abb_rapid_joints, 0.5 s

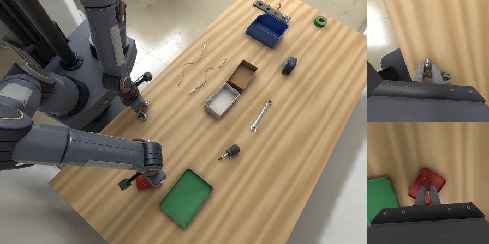R joints 12 43 14 98 130 -54 -38, 479 -252 17, -5 -15 -99, -95 30 0, 13. L joints -57 52 -11 118 146 -36 136, 309 -10 14, 14 22 -97, 83 -55 0, 20. Torso joints 486. Camera 593 -285 772, -12 35 -93, 89 45 5
T_ROB_R: MoveAbsJ [11.6,43.5,13.5,97.9,130.3,-54.0,-38.0], vmax, fine, tool0;
T_ROB_R: g_MoveTo 12.6;
T_ROB_L: MoveAbsJ [-57.3,51.9,-10.7,117.8,146.2,-35.6,136.3], vmax, fine, tool0;
T_ROB_L: g_MoveTo 20.2;
Set_torso [485.6];

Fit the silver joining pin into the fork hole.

T_ROB_R: MoveAbsJ [11.8,43.4,13.7,97.8,130.5,-54.0,-38.4], vmax, fine, tool0;
T_ROB_R: g_MoveTo 0.0;
T_ROB_L: MoveAbsJ [-57.4,51.8,-10.6,117.8,146.2,-35.6,136.3], vmax, fine, tool0;
T_ROB_L: g_MoveTo 1.1;
